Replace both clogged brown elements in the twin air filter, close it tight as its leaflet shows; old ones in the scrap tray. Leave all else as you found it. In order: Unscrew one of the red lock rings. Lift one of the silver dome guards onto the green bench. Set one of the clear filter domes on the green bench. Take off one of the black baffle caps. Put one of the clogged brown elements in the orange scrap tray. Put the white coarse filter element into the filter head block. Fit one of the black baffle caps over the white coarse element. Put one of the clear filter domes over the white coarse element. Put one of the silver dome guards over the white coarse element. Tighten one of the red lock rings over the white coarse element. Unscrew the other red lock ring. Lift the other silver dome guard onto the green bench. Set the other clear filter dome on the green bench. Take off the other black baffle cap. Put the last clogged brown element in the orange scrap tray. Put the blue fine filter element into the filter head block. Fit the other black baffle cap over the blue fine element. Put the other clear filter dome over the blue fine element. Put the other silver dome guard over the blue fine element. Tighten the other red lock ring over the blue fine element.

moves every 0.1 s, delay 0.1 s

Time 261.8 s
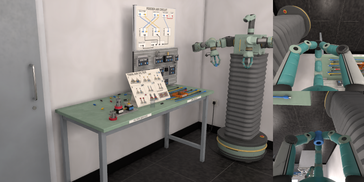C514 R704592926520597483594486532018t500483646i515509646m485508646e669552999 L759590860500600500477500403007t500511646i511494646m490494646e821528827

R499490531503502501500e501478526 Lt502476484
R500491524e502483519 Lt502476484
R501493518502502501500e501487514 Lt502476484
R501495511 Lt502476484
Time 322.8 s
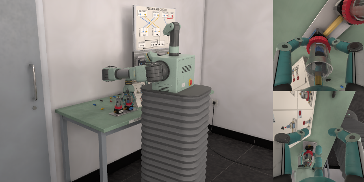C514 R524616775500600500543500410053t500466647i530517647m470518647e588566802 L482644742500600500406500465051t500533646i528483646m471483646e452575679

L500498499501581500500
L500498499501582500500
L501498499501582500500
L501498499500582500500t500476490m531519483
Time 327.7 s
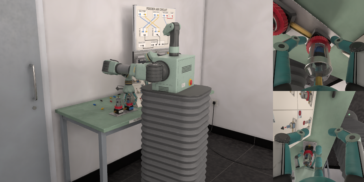C514 R524616775500600500543500410053t500466647i530517647m470518647e588566802 L482644742500600500444500583064t500541647i534480646m465480646e453565681

L501499498500418500500
L501499499500418500500e500521498
L500499499500418500500
L500499499500418500500
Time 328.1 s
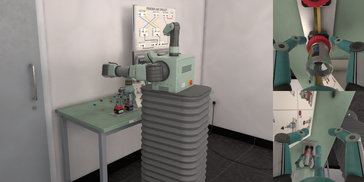C514 R524616775500600500543500410053t500466647i530517647m470518647e588566802 L483644742500600500400500507064t500541647i534480646m465480646e452571680

L500499498500423500500t500495500i497502501m503502501
L500499498500444500500m504502501
L500498498500468500500t500494500i496503500m504502500
Lt500494500i495503500m505503500
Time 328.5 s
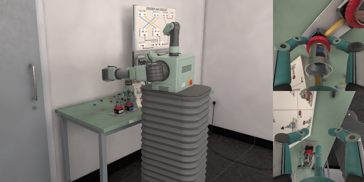C514 R524616775500600500543500410053t500466647i530517647m470518647e588566802 L482644742500600500417500444058t500537647i532481647m468482647e452576679

Lt500498500i498501500m502501500
L501499499t500489496i486508495m514508495
Lt500479492i473515488m526516488
Lt500475490i469517484m530518484
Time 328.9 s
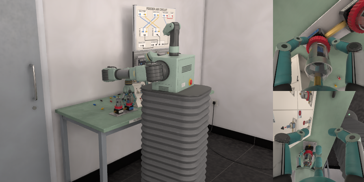C514 R524616775500600500543500410053t500466647i530517647m470518647e588566802 L482644742500600500421500439053t500534647i530483647m470483647e452576679

L501498499500504500500t500477491i471516486m528517486
L501498499500525500500t500478491i472516487m527516487
L501498499500549500500t500479492i473516488m526515488
L501498499500568500500i474516488
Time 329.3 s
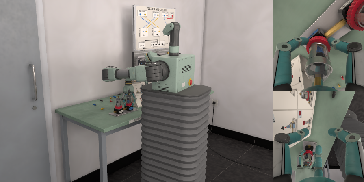C514 R524616775500600500543500410053t500466647i530517647m470518647e588566802 L482644742500600500410500457051t500533646i529482646m470484646e452575679

L501498499500577500500
L501498499501580500500
L501498498501582500500
L501498498500582500500
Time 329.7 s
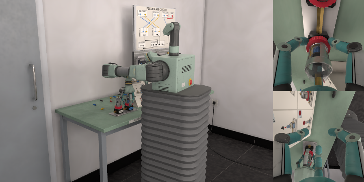C514 R524616775500600500543500410053t500466647i530517647m470518647e588566802 L482645742500600500408500540051t500533646i529483646m471484646e453569680

L501498498500582500500
L501498498500582500500i475516488m526513488
L501498498500582500500
L501498498500582500500
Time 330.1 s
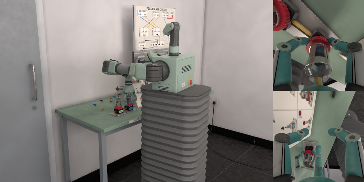C514 R524617775500600500543500410053t500466647i530517647m470518647e588566802 L482645742500600500474500597051t500533646i530483646m471483646e453563682

L500498498500581500500
L500498498500581500500
L500498498500582500500
L500498498500582500500
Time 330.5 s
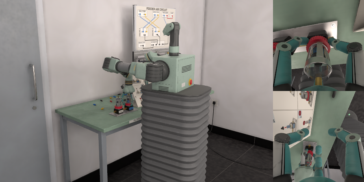C514 R524617775500600500543500410053t500466647i530517647m470518647e588566802 L482645742500600500559500580051t500533646i530483646m471483646e455559683

L500498498500582500500
L500498498500582500500
L500498498500582500500
L500498498500582500500
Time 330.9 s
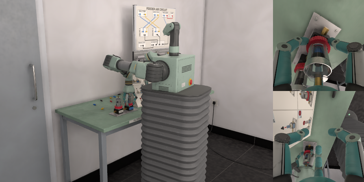C514 R524616775500600500543500410053t500466647i530517647m470518647e588566802 L482645742500600500600500503051t500533646i530483646m471483646e456556684

L500498499500582500500
L500498499500582500500
L500498498500578500500
L500498498500557500500i477519488m530509488
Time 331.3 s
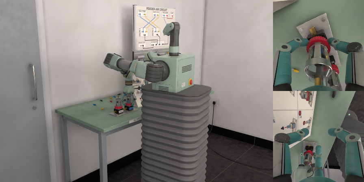C514 R524616775500600500543500410053t500466647i530517647m470518647e588566802 L483645742500600500574500432051t500533646i527479646m468488646e457554684

L499498499500534500500i480524488m532505488
Li483529488m532499489
Lt500481493i486532489m531494491
Lt500482493i488533489m530491491
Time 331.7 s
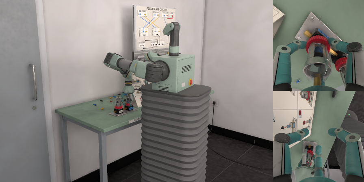C514 R524616775500600500543500410053t500466647i530517647m470518647e588566802 L482645742501600499544499410051t500533646i524474645m468494645e457553685

Lt500482494i489533490m529489492
Lt500491497i490514496m515498497
Lt500499500i497498500m500501500
L502498500t500501500i498497500m499500500
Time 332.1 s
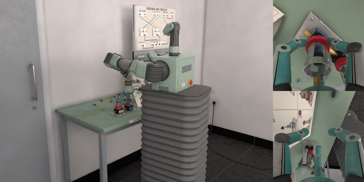C514 R524616775500600500543500410053t500466647i530517647m470518647e588566802 L482645742500600499543499410053t500534646i526476646m467494645e457553685

Lt500502500i500497500m498498500
Lt500503500i502498500m499497500
Lt500506500i506499500m496493500
Li507503500m497490500
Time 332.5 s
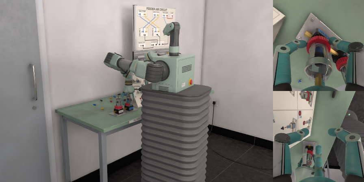C514 R524617775500600500543500410053t500466647i530517647m470518647e588566802 L482645742500600500541499409060t500538646i528473646m464492646e457553685

Lt500503500i507505500m500489501
Li504505500
Li503503500
L500495498t500509500i509498500m494494500
